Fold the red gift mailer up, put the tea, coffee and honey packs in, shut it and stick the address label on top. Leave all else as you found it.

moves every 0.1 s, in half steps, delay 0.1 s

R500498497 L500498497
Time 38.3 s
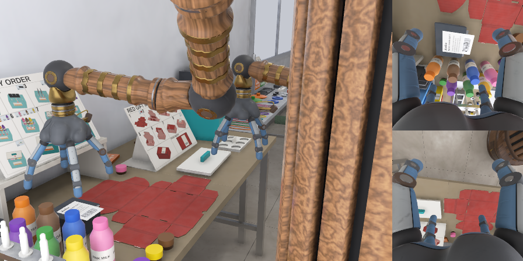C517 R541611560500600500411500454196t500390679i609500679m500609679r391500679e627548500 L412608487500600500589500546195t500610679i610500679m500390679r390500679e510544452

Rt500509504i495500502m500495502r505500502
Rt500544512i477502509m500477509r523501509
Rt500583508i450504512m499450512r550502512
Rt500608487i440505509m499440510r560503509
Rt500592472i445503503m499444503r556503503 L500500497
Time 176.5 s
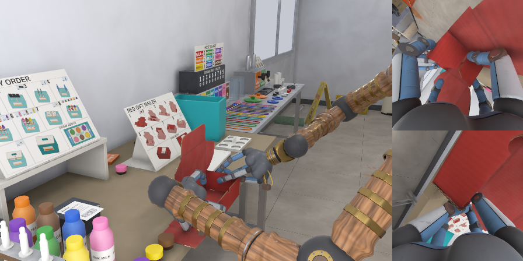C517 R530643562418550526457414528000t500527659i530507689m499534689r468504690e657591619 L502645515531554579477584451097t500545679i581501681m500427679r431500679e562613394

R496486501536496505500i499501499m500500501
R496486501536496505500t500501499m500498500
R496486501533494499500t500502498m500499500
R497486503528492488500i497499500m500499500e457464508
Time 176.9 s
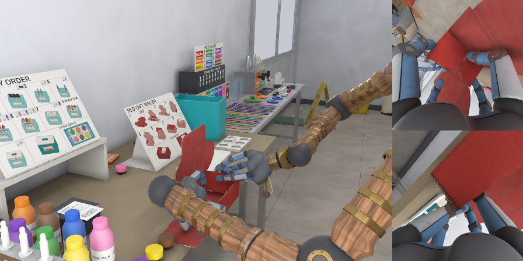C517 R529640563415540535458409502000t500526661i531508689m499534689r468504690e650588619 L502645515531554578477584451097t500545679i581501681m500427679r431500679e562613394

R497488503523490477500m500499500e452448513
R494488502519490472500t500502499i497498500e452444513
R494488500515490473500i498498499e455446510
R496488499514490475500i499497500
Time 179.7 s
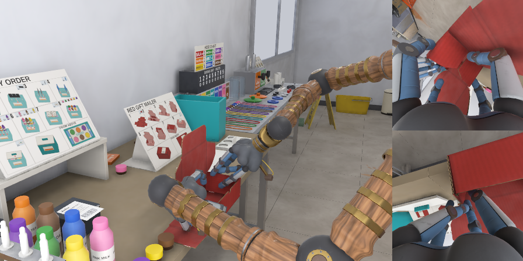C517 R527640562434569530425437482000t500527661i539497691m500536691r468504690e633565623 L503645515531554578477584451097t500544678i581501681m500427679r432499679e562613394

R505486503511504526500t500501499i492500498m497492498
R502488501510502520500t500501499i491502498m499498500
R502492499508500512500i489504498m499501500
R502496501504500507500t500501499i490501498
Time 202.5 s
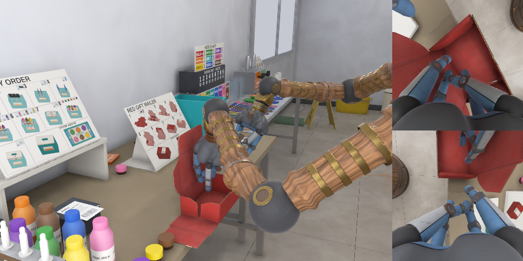C517 R540624574456586473457506590000t500527659i532506690m499537691r468504690e668574631 L515635543497595532594513469000t500471658i532495689m499463690r468497690e542597422

L498510484490530515500
L498518484492530515500t500499500m500501500
L498522484492532515500m500502499
L498524484492532515500e490486492
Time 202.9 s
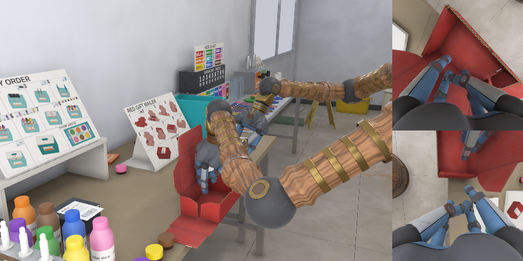C517 R540624574456586473457506590000t500527659i532506690m499537691r468504690e668574631 L514639539493596527582521447000t500472660i532495689m499464690r468497690e540594421

L498526486492532515500e490484492
L498526484492532515500m500499500e492488492
L498526484492530515500e492490492
L498526486493526512500t500499499m500499501
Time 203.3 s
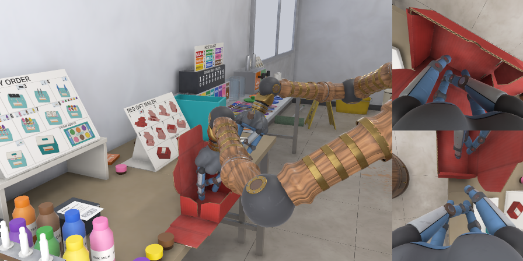C517 R540624574456586474457506590000t500527659i532506690m499537691r468504690e668574631 L513645536488597523564525428000t500471659i532495689m499463690r468497690e538592418

L499528488494522510500
L500532492496514507500
L501534496m500504499
L501526498m500506499
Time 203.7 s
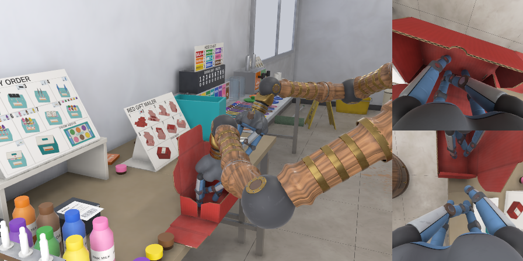C517 R540624574456586474457506590000t500527659i532506690m499537691r468504690e668574631 L513651535485596521554526420000t500471659i532494689m499461691r469496689e539592417

R499500498
Li500502500
Lm500505499r500503500
Lt500496497i499503500
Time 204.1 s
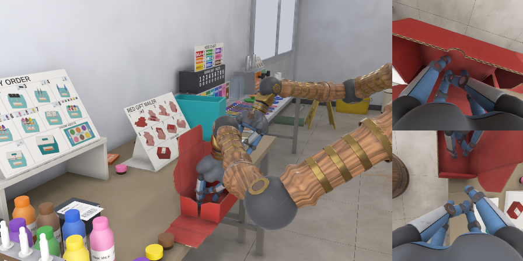C517 R541624574456586474457506590000t500527659i532506690m499537691r468504690e667575631 L513651535484596522554527420000t500472660i532493689m499463691r468495689e539592417

Lr499503500
R499498504498500501500 Lt500499499i498503500m500505499
R496496532485506500500 Lt500499499r499503501
R489492559475510501500 Lt500500499i499503501m500505499r501504500
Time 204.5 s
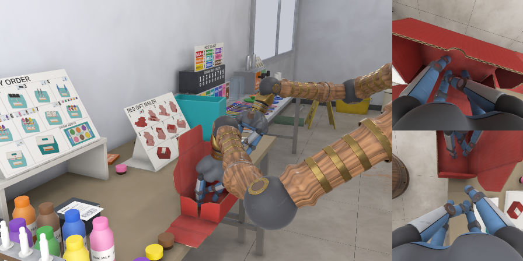C517 R540624576456585471459510591000t500527659i532505690m499537691r468504690e669576631 L513651535484596522554527420000t500471660i531494689m499463691r468495689e539592417

R462490566473512501500m500498499e498510494 Li500504501r499504501
R433492552479512500500e459498495
R422494519487508499500m500497499 Lt500500499i497504499m500504499
R431496484494506500500m500499500 Li494503498r497504501
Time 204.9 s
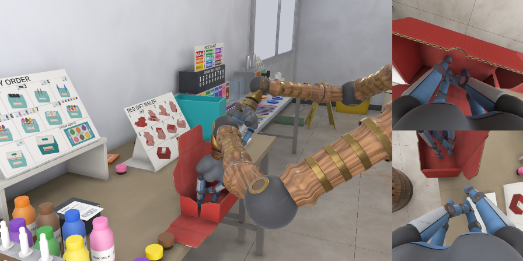C517 R528622587454579461466525591000t500528659i532506690m499536690r468504690e663577629 L513651535484596522554527420000t500472660i530494690m499464690r469496690e539592417

R465498462 Li502503500
R500498454 Li501503500r498504500
R528500459m500497500e519508501 Li503503500m500502499r497504500
R541500468e532510502 Lr496504501
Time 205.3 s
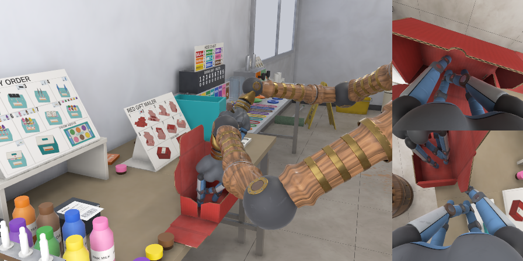C517 R526622579453579461468526591000t500528659i532506690m499537691r468504690e661578628 L513651535484596522554527420000t500473659i531494689m499465690r469496690e539592417

R543504467t500501499i500499500m500496499e533514499 Lm500501500r497504500
R539506460t500501499i499498500e526514497 Lm500499500r497504500
R529506453m500496499e511514495 Lt500499499i502504501r496504500
R515504448i498495499e498510494 Lt500499500m500501500
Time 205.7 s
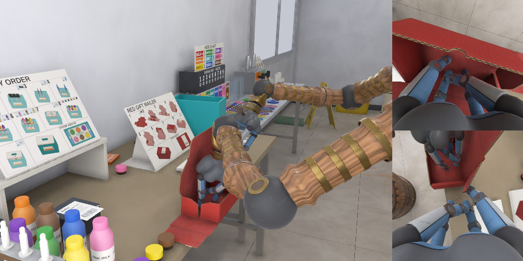C517 R534623571453579461468525591000t500527659i534508690m499536690r468504690e667581627 L513651535485596522554527420000t500472659i531494689m499464690r470496690e539592417

R501498452498500499500i498495499e484506494 Lm500506499
R491492459497502497500i497494499e474502495 Lt500498500i502504501m500507499r494504500
R490494470497504497500i498494500e476500496 Lt500499499i503504501m500502500r493503500
R491496482i497494500 Lt500499499i504504501m500502500r492503500
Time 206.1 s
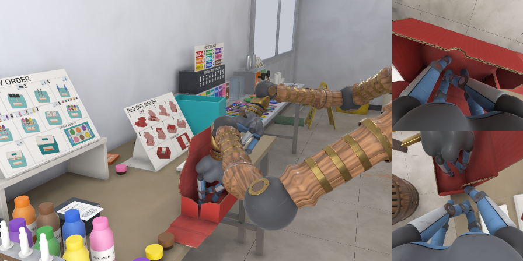C517 R534623563453579461470527591000t500527659i530506689m499536691r468504690e663582626 L513651535485596522554527420000t500472660i531494689m499464690r473497689e539593417

R495498491i499495500 Lt500499499i503504501m500503499
R499498496i502496501 Lt500500499r491503500
Lm500504499r494503499
Ri504498501 Li505505501m500501500r494503500
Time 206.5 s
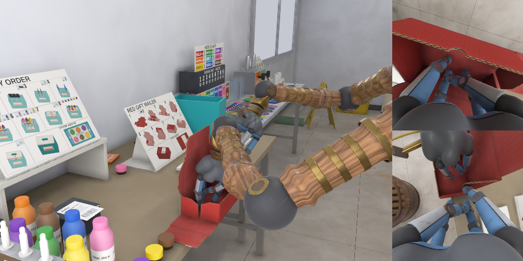C517 R533622562453579461470527591000t500527659i529503689m499536691r468504690e662582626 L513651535485596523554527420000t500472660i529494689m499464690r468497687e539593417

Ri504499501 Lt500503503i506505502m500502500
R495498495 Lt500497498i507505502m500502500
R477492485497506497500i504499501 Li508505502m500503500r496502502
R458486476495510495500i503500501 Lt500496497i513505502m500504499
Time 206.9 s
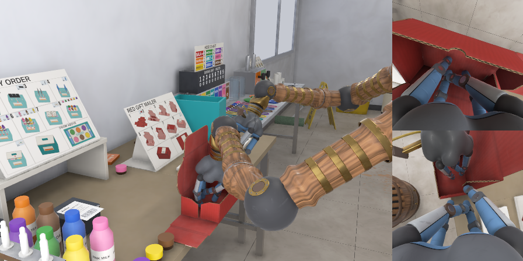C517 R531622561453579461472529592000t500527659i531504689m499536691r468504690e660581626 L513651535486596523554527420000t500472660i528494689m499463691r468497686e539593416

R446484476492512494500i504500501 Li509505502r496502503
R444486484493510496500 Lt500499499i510505502m500504499
R446494494495510497500i505500501e449488489 Lm500504499r494502503
R448500500495510497500 Li510506502m500503499r496502502
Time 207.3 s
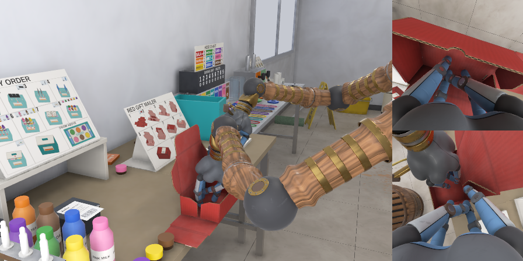C517 R520619557453579461481534592000t500527659i531504690m499536691r468504690e648580623 L513651535485596522554527420000t500472660i530494690m499464690r470497687e539593417

R451504503495508497500 Lt500500499r494502503
R455506502495508497500i505501501 Li511506501m500502499r495502502
R471504502 L502524499t500499499m500501500r497502502
Ri506502501 Lt500498498i511506501m500501500r493502502
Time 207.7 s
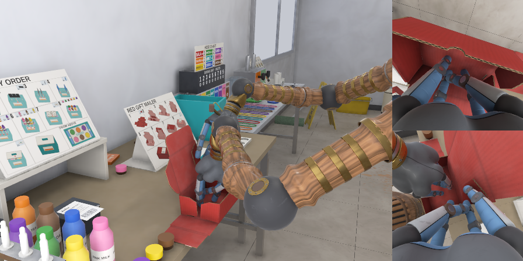C517 R511620558453579460486538591000t500527659i530504689m499536691r468504690e641579621 L512651535484596522554527420000t500472660i531494690m499465690r473497688e539592417

Ri507502501 Li511506501m500499500r491502503
R506500500i508502501 Li512506501m500502500r488502503
R537498500505494503500i509502501e528500513 Lt500503503i512506501r487502503
R572498505508488506500i508503501e560504523 Li513506501r490502502
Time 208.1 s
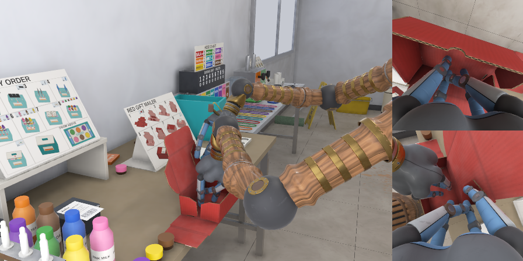C517 R514620558453579461484536592000t500527659i533504689m499536691r468504690e643579622 L512651535484596522554527420000t500472660i530494690m499463690r474497689e539592417

R584500520510484508500i504503501e579508524 Lt500503503i515506501m500504499r486502503
R582504534511480509500i500502500e581506521 L504518499i517507501m500505499
R570508543515478508500e572498522 L505486496t500499499i520507501r485501503
R560510544519476507500i497499500e557488520 L511446495499498498500t500499499i517507500
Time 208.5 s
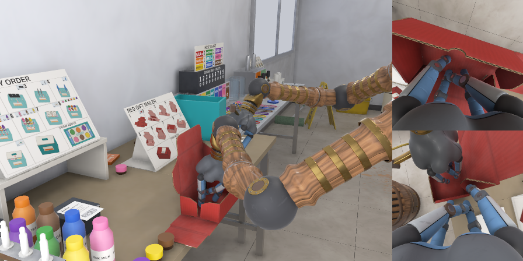C517 R530621565452579461470527592000t500527659i536507690m499536691r468504690e661580627 L513650535485597521554526420000t500475662i540498690m499466690r466498691e539592417

R548506524524474506500i497499500 L521410494502496499500i504500500r492500501
R539502500526474505500i497499500 L531400483502492501500t500499499i489495500r502499499e482470495
R534500487529476507500 L528412459506488500500i487494500r507499498e492484469
R531502485529476507500 L515428434510484499500i488496499r508499498e507502442
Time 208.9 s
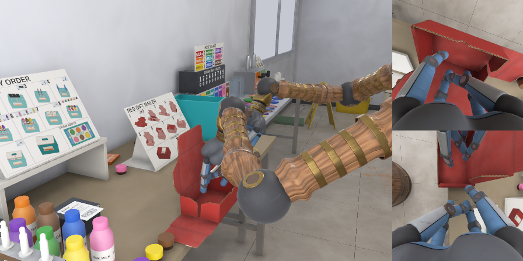C517 R539622568455583468452507587000t500527659i533506690m499536691r468504690e666576630 L518631531483596523558529424000t500474662i539496690m499465690r463497691e536588413

R531502485528476505500 L507448413512480497500e524518421
R527502486528476505500 L499462405514478496500e534526412
R516502483526474503500 L494476419514474492500e540532425
R504500476523472502500 L491488438515470486500i499500500e540536448
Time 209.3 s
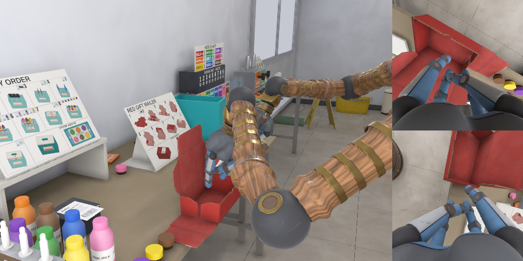C517 R544623565456587478437488576000t500527659i533506690m499536691r468504690e665569633 L518622513481593531571535438000t500474662i533495689m499465690r467497690e543593395

R491500474523470500500 L488496456514470484500e538534465
R484500473523470500500 L487500462514470484500e536534473
R482498472523470500500 L488502464514470482500e535532478
R483496469523470500500 L489502466514470482500
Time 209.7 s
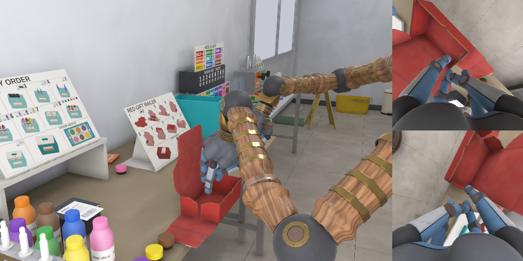C517 R541623559460590483421476557000t500527659i533506690m499536691r468504690e653561633 L516621505485592537587530460000t500474662i532495689m499465690r467497689e552601388

R483496469523470500500 L489500466512470484500
R484496471523472500500 L490502465512470484500
R483496469520472499500 L489502466514472484500
R483498469520470499500e437460482 L490504465515472486500
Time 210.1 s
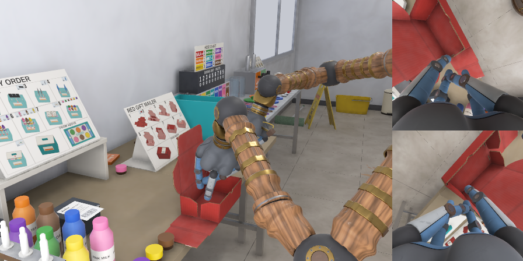C517 R537622553463593490411468533000t500527659i533506690m499536691r468504690e640554630 L513622498488589543596521483000t500474662i532495689m499465690r467497689e561608384

R478502467522470498500 L495518458511470493500
R472506464520470499500 L503534449507472502500
R460514459515474496500 L512546451501480512500e587550478
R451520457511478493500 L517552458496488522500e587544478
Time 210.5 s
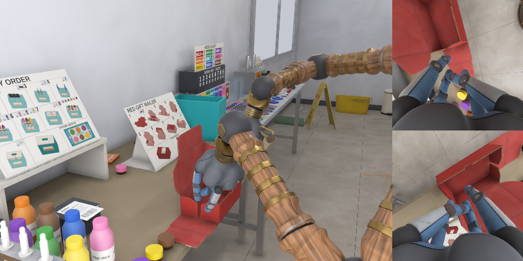C517 R531624546467594496406467508000t500527659i533506690m499536691r468504690e625547624 L512628488479586546597522504000t500474662i532495689m499465690r467497689e578619380

R450526460508480492500 L519554464492492525500e584534473
R454534469506484492500 L519552464494492524500e567508450
R458538474507488494500 L519552464494490522500e546480425
R464546483505490496500 L521556463498488521500e538466413
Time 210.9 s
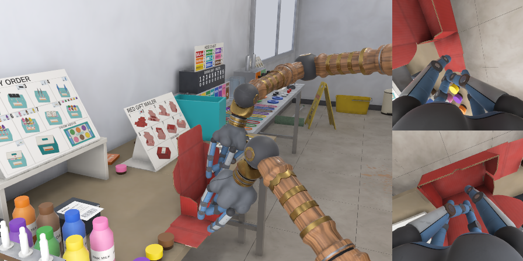C517 R520632538474597498404474494000t500527659i533506690m499536691r468504690e611547614 L515640480460582540591540509000t500474662i532495689m499465690r467497689e594621369

R477562498 L524560466509486518500e553466413
R488574509 L525564470519484516500e565468418
R493568512 L526562474525482514500e566470430
R497558511t500500499 L523554479524484512500e557476449
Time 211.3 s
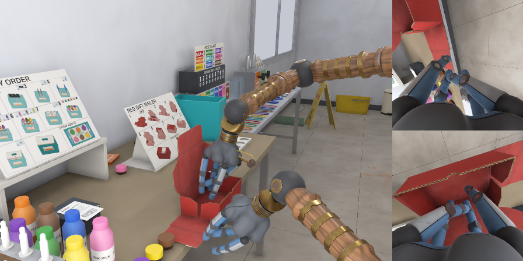C517 R516646539475597498404475492000t500527659i533506690m499536691r468504690e608555609 L519653473444571543583550526000t500474662i532495689m499465690r467497689e608614351

R500546506t500501499 L516530489514490506500e530488475
R502532501 L508508498e505496495
R504524499i499500500 Le494500502
Rt500501499
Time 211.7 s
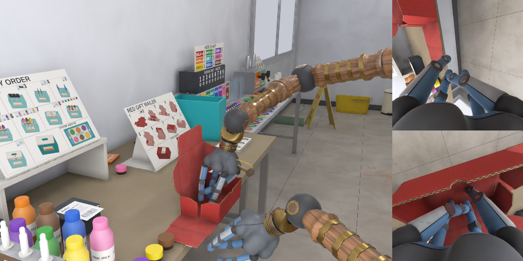C517 R516651539474596498404473492000t500527659i532507690m499536691r468505690e609558609 L521657472440566545580550533000t500474662i532495689m499465690r467497689e612612348

Ri500498500r499498500
Ri501497500 L498500501
Rr500497500
Rm500498499r500497500
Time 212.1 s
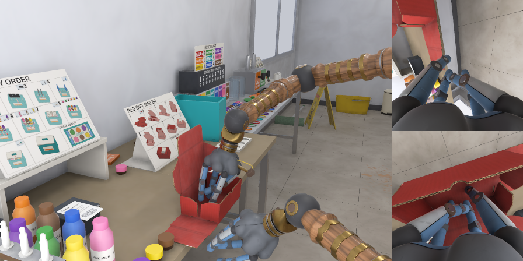C517 R516651539473596498404473492000t500527659i532506689m499536691r468505690e609558609 L521657472440567545580550532000t500474662i532495689m499465690r467497689e612612348

Ri500497500 L501498502
L499500502
Ri500497500m500499500r500497500
L501498502
Ri500497500m500499500
